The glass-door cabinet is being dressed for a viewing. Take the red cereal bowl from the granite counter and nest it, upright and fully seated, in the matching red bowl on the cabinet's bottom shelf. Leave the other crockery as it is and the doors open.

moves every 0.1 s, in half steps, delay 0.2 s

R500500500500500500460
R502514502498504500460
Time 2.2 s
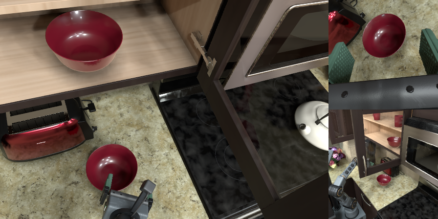C555 R506682312503550586597520485094e571683224

R505536505496510499460
R506560509495520497460
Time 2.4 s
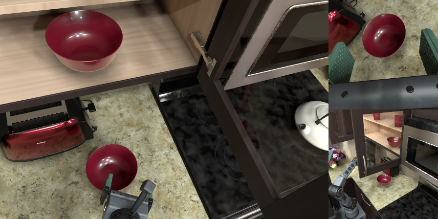C555 R506683312504551586597520484091e570683224

R507576516494530499460
R503576523498536500467
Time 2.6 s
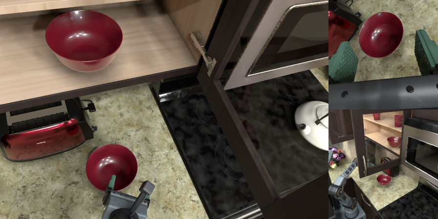C555 R507689313510552585596518477073e569682224

R500564529502538502500
R499558535506538501500
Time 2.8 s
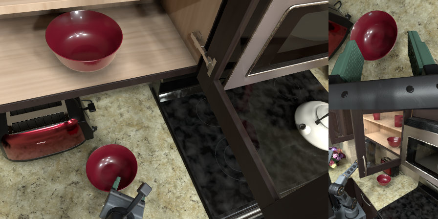C555 R507697316521553582592518465055e566681227

R500562539506538499500
R501572543505538495500
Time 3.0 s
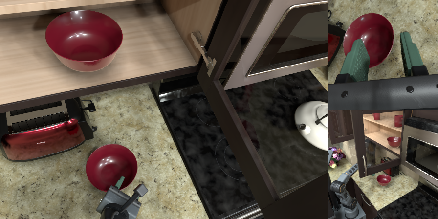C555 R507703319532551579586520452040e560679230

R503578546506536491500
R504570540506530489500
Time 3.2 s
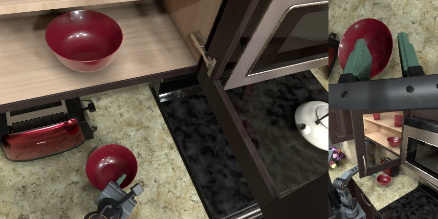C555 R508711324544549575578519441040e552677235

R505556527504522491500
R503534515501512494500
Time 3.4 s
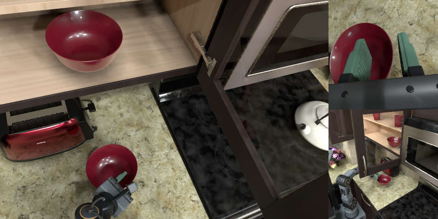C555 R508719328555545570572518433040e545677241

R501514506
hold
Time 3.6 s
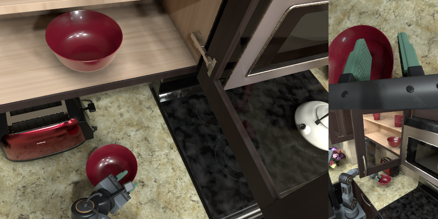C555 R508722330559543568569517430040e542677243

hold
R507514506
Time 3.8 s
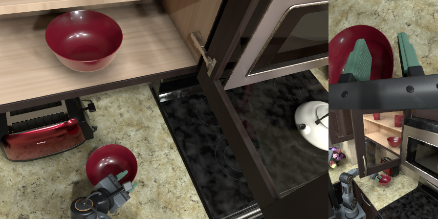C555 R508723330560543568569516429040e541677245

R514530511
R514542511
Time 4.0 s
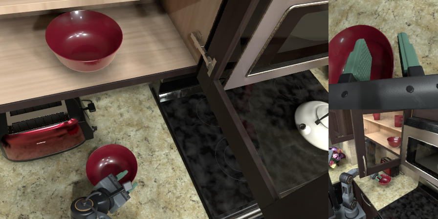C555 R508723330559543568569516429040e541677245

R507546506
R504542501
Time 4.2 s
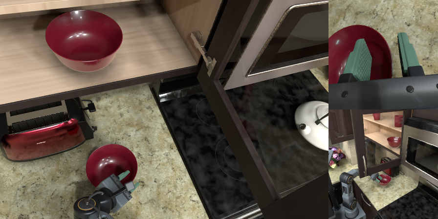C555 R510727332560543568569516429040e540677245

R500530500
R500516500
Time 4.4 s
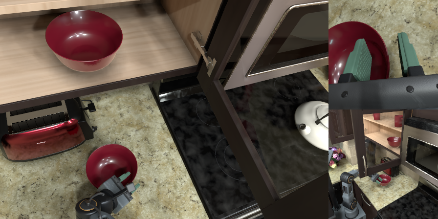C555 R511732332559543568569516429040e539677246

hold
hold
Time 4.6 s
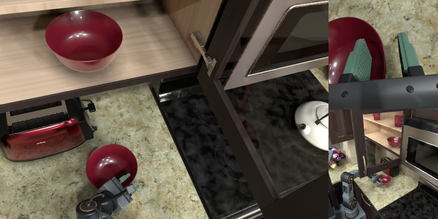C555 R511735332559543568569516429040e538677247

R500500500500500500460
hold
hold
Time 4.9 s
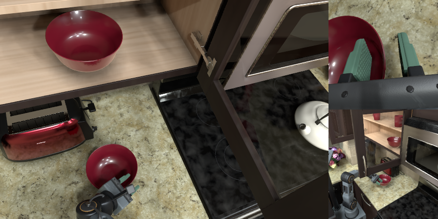C555 R511735332559543568569516429040e538677247

hold
hold
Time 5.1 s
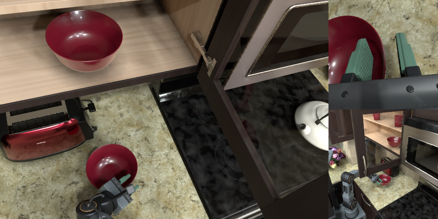C555 R511735332559543568569516429031e538677247

hold
hold
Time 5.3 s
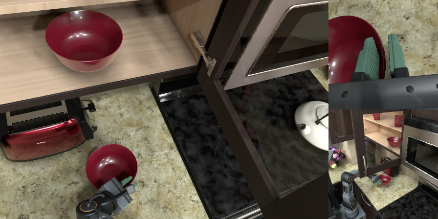C555 R511735332559543568569516429013e538677247

R500502500498500500500
hold
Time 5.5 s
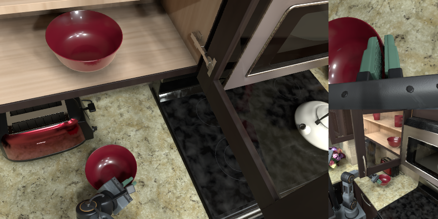C555 R511735332559543568569517429008e538677247

hold
R500500500504498501500
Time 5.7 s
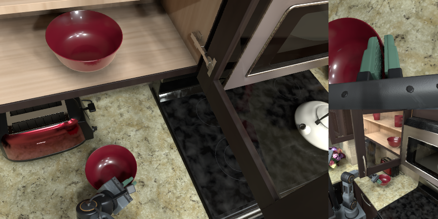C555 R511735332559544567568517429008e538677247

R498496500507498506500
R498486500510498510500
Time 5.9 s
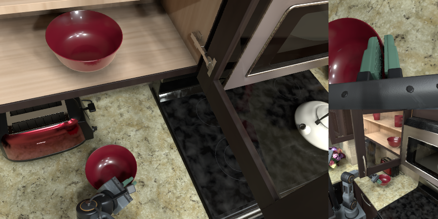C555 R511735332559544568568519429007e538677247

R498474500514500513500
R500450500514500511500
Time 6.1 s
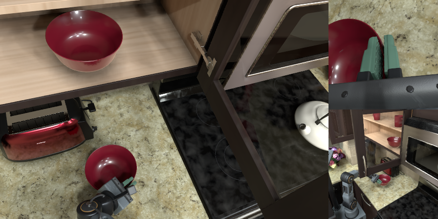C555 R511734332557543570568523430007e539677246

R500430500512500511500
R501412496509498508500
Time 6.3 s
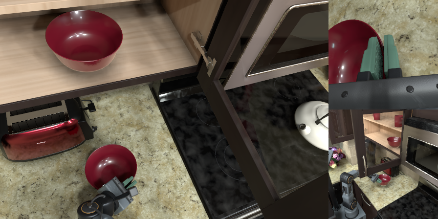C555 R511732332556543571567527431007e540677245

R501404494505496505500
R500400492504494503500
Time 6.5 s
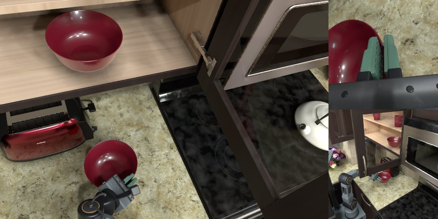C555 R511721332554542573567532432007e544677242

R502400488504492501500
R503398486504488501500
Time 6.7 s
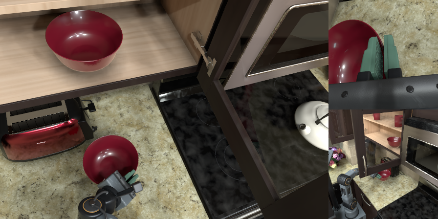C555 R511713331553542574567532433007e546677240

R503394486502488502500
R501394486502488502500
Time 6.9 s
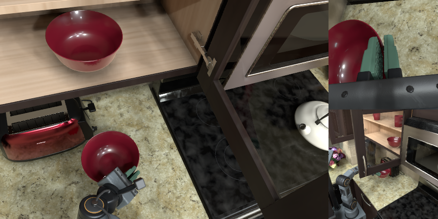C555 R511703330550542576570532436007e549677238

R500392488504490501500
R502392488504490501500
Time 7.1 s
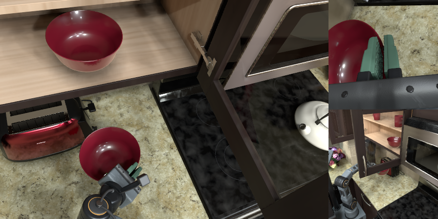C555 R511689328545543578573532440007e552677235

R502394490504490503500
R502402490504492503500
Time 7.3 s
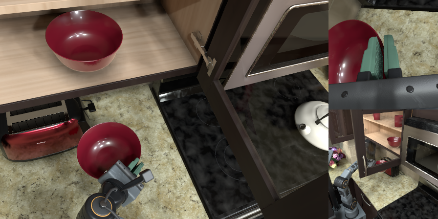C555 R511678327543542580576532443007e553677235

R502414492504492501500
R499434494504494501500
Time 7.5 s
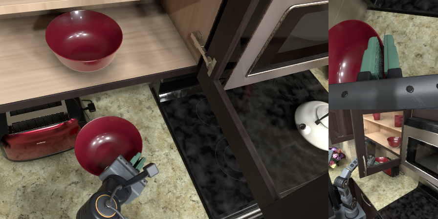C555 R511669326540542581577533445007e553677235

R501454496
R500476498
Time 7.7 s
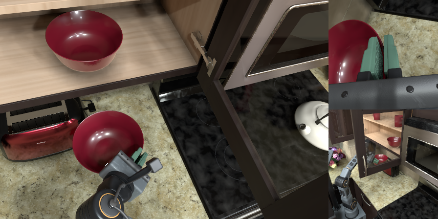C555 R511660325538542583579532448007e551677236

hold
R500498500502498502500
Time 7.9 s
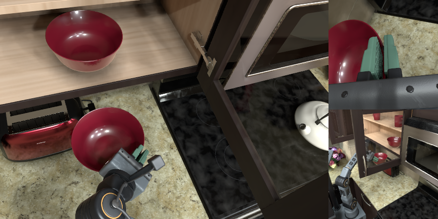C555 R511657325538542583579533448007e550677237

hold
R500498498502500502500
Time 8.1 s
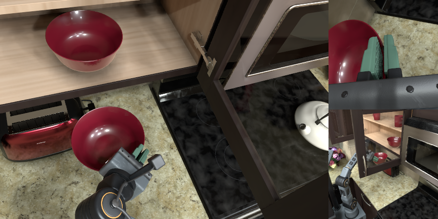C555 R511657325537541583579533448007e550677237

hold
hold
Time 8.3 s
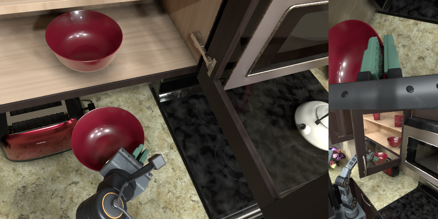C555 R511657325537541583579533449007e550677237

R500494500
R500484500e500486500
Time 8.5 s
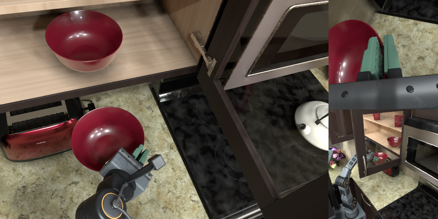C555 R511657325537541583579533448007e550677237

R500474500e502472498
R500464500e502462498
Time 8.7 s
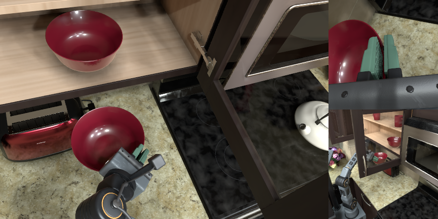C555 R511656325537541583579533448007e550677237

R500456500e500460500
R500448500e497458504
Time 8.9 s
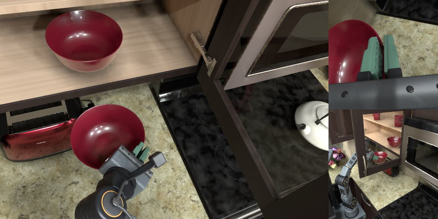C555 R511652325537541583579533448007e550672237

R500446498e497458504
R500452498e500458502
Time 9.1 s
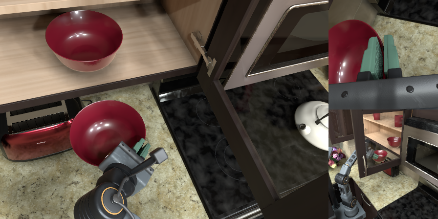C555 R511648325537541583579533448007e550670237

R500456500504500503500e500458500
R500460500e502458498
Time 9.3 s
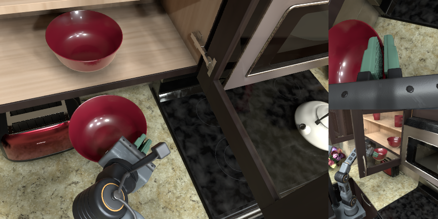C555 R511641325537542583579533448007e549663238

R500458500e500458500
R500458498e500458500
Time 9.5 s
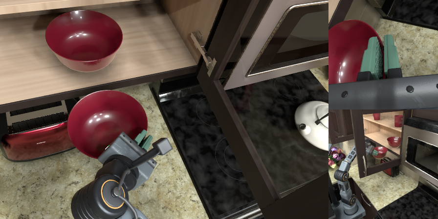C555 R511638325537541583579533448007e549661238

R500458500e500460500
R500458500e500460500
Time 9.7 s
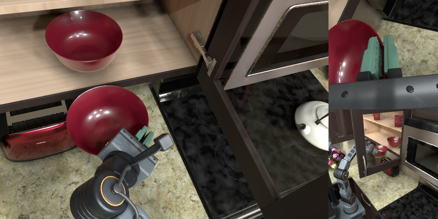C555 R511634325537541583579533449007e550657237

R500458500e500460500
R500460498e500460500
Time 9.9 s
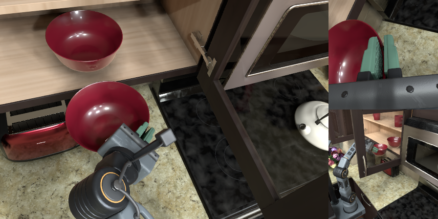C555 R511629325537541583579533449007e550650237

R500460498e500460500
R500458498e500460500
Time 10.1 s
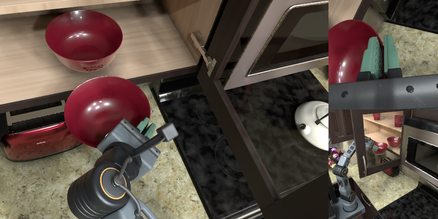C555 R511625325537541583579533449007e550648237

R500460500e500460500
R500460500e500460500
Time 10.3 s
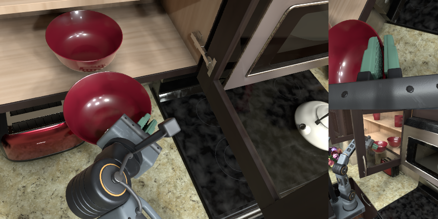C555 R511621325537541583579533448007e550644237

R500458500e500460500
R500458498e500460500
